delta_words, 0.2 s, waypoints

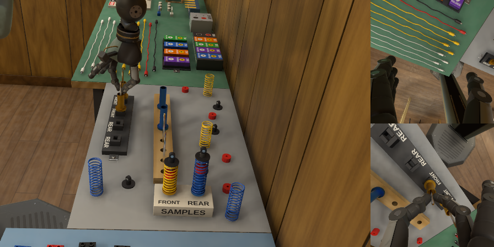R -139 527 959, -12 99 2, -85 -11 51, 1, tips 0 -11 145, 23 92 138, 0 8 146, -23 92 138. L -220 372 1343, 0 100 0, 37 0 -93, 126, tips 0 76 145, 23 -74 147, 0 -74 147, -23 -74 147. Base. Camera 1451, 5 55 83, 100 -8 0

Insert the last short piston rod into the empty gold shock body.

R down 1 tipaway 0 close 1t500502499i500500500m500496498r500500500 L right 0 tipaway 0 B500500500
